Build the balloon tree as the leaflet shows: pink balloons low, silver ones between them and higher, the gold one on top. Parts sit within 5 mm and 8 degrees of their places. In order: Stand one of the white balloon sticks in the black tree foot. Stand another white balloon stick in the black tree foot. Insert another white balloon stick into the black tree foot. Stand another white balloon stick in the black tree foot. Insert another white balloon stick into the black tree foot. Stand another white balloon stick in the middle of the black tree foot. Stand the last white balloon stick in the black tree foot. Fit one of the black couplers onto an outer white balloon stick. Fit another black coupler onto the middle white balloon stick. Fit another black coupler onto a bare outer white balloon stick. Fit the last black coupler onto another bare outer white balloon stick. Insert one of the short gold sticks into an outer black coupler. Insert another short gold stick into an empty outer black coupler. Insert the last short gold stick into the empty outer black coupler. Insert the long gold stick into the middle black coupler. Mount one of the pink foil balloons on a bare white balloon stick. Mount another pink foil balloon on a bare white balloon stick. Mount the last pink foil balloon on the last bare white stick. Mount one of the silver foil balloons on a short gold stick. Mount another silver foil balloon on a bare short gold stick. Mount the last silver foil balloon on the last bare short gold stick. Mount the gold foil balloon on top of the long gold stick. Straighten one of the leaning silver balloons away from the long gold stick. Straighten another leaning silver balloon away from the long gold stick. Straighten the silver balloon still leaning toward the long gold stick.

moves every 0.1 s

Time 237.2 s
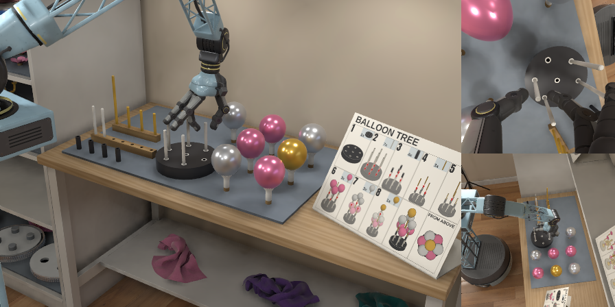C526 R478694707490599494413489452035t500469676i530623658m500528678r470622660e457550627

R499483501
R492475503500497499500r500502498
R483471507500494500500r500501499e491482495
R469474513500491500500
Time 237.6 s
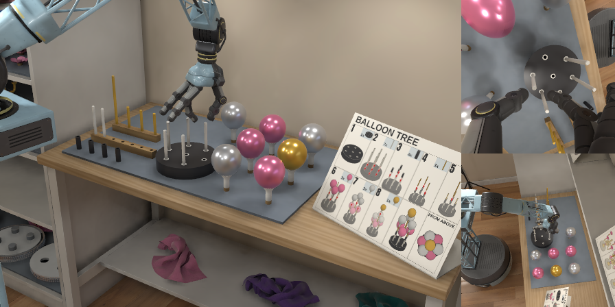C526 R474685708491599494415489448035t500469676i530624657m500528678r470625657e454544626

R458480517500489500500
R450488520500489500500
R448492522500490500500
R448496521500490500500
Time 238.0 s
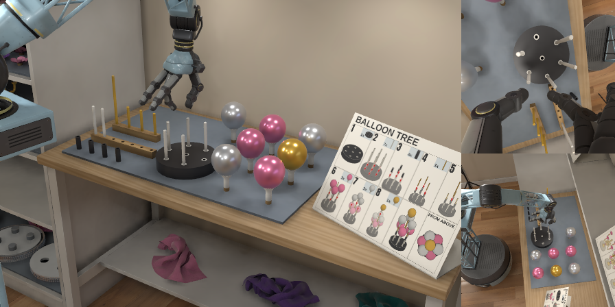C526 R455679715492599493424490436035t500469676i530624657m500528678r470625657e447538631

R449497522500490501500
R448498522500490501500
R448500522500490500500
R448502521500490500500
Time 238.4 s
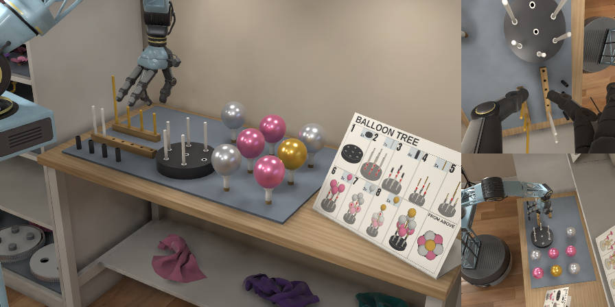C526 R436678723493599492433490427035t500469676i530624657m500528678r470625657e440536640

R448503521500490500500
R449504521500490501500
R448504521500489501500
R449505521500489500500
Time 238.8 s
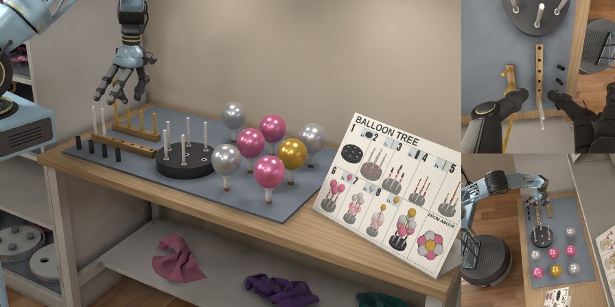C526 R412680732494599491446489417035t500469676i530624657m500528678r470625657e433538650

R450506521500490500500
R455507519500491500500
R461508515500491500500
R470508511501492500500
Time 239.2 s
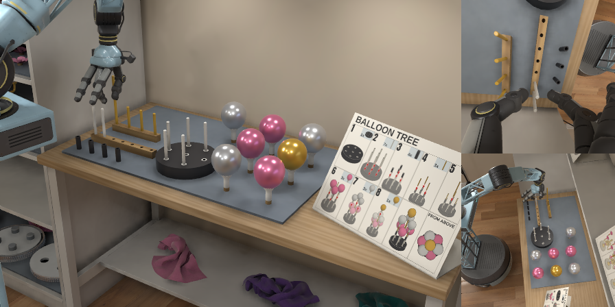C526 R393683739496599490458489410035t500469676i530624657m500528678r470625657e425541661

R479508508501493501500
R490508504
R497508502500498500500
R500505500
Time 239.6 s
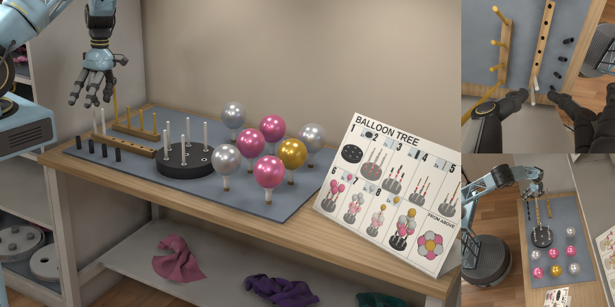C526 R387686741496599490464489407035t500469676i530624657m500528678r470625657e422544665

R500502500
hold
hold
hold
R500507499t500503500m500497500
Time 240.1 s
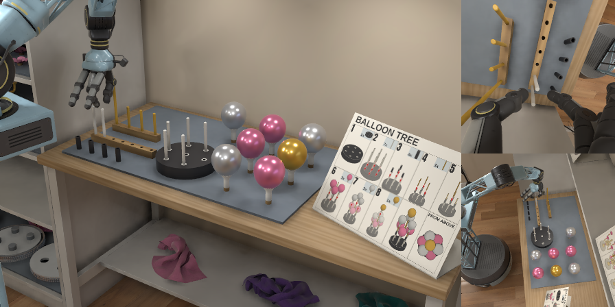C526 R387687742497599490464489407035t500469676i530624657m500528678r470625657e422544665

R500514499t500504500m500496500
R500519500t500504500
R500518500t500504500m500496500
R500514499t500504500m500496500
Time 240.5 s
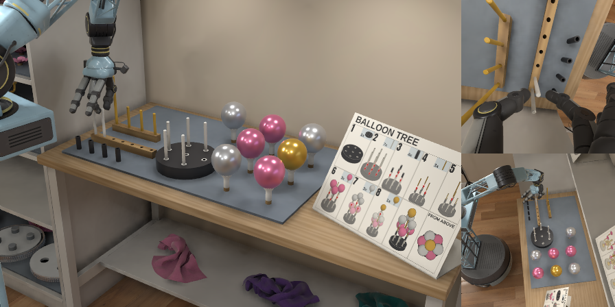C526 R387694741496599490464489407028t500473676i530624657m500524678r470625657e423548668

R500509499t500504500m500496500
R500504500t500504500m500496500
Rt500504500m500496500
Rt500504500m500496500
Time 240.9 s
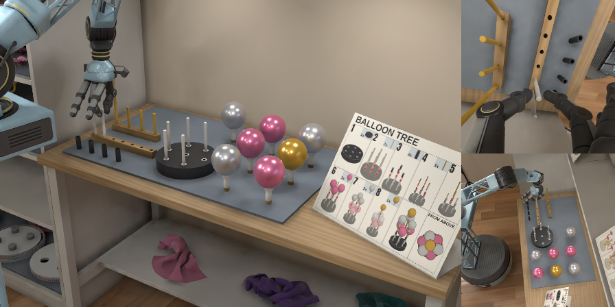C526 R387696741497599490464489407018t500478676i530624657m500520678r470625657e423550668

Rt500504500m500496500
Rt500504500m500496500
Rt500504500m500496500
Rt500504500m500496500
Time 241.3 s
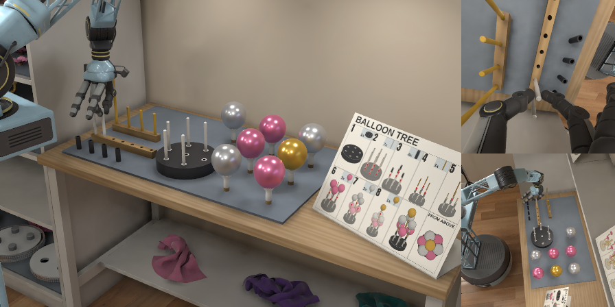C526 R387696741497599490464489407011t500481675i530624657m500516678r470625657e423550668

Rt500504500m500496500
Rt500499500m500499500
R500498500t500507497i500497503m500487495r500496503
R500491500t500515493i500493506m500476488r500493506e504498495
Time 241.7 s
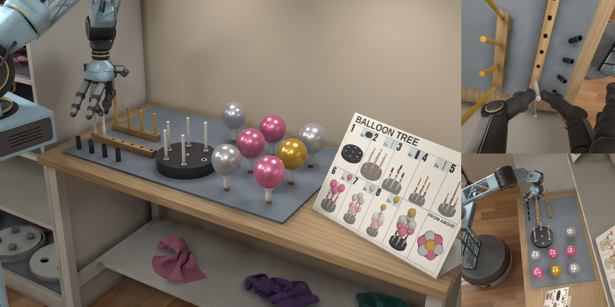C526 R387695741497599490464489407005t500483675i530623658m500512678r470623659e423550668

R500483500t500521490m500470483r500493506e504493492
R501476499500501501500i500492506r500492506e501487490
R503471498t500520491i500492506m500471484r500492506e500482488
R511470494500501500500i500492506r500492506e504480482
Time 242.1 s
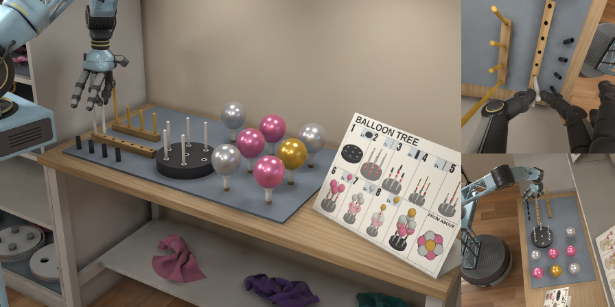C526 R388687741496599490464489407003t500485675i530615665m500511677r470615665e424545664

R520470488500502500500i500492505r500492505
R530469481i500492505r500492505
R537469477500502500500i500492505r500492505
R541470476500503500500i500492505r500492505
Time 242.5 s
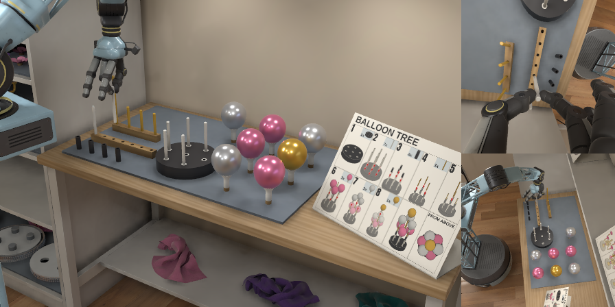C526 R399674735496600491461490408003t500485675i530605671m500511677r470605671e428535652

R541472475499503500500i500492504r500492504
R543474475499503500500
R543476473
R544477473500502500500i500497501r500497501
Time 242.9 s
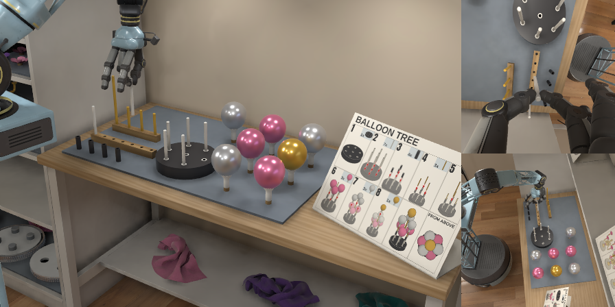C526 R419662723495599491458490410003t500485675i530597675m500511677r470597675e433527637

R544479473500503500500
R545481473499503500500
R546484472499503500500
R547488472499503500500
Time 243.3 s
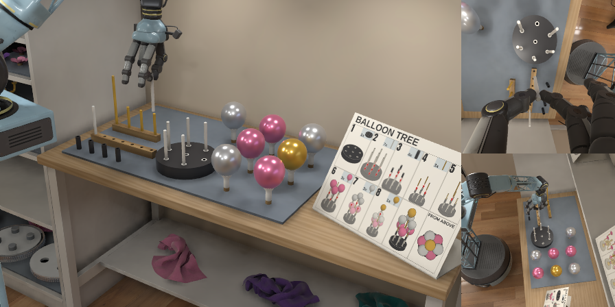C526 R438654712495599491454490412003t500485675i530595676m500511677r470595676e437522623

R547493472500503500500
R547500472500503500500
R544509473500503499500
R536522478
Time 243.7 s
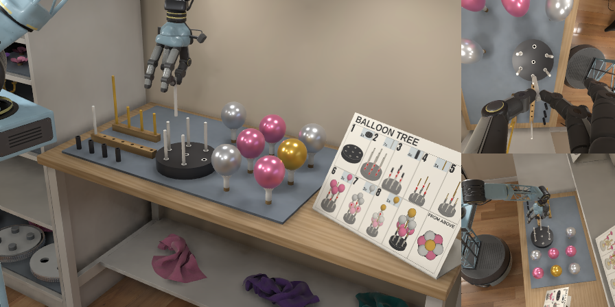C526 R457656701495600492450490414003t500485675i530595676m500511677r470595676e442522613

R525530485499502500500
R514532492
R506527496500501499500
R501519498
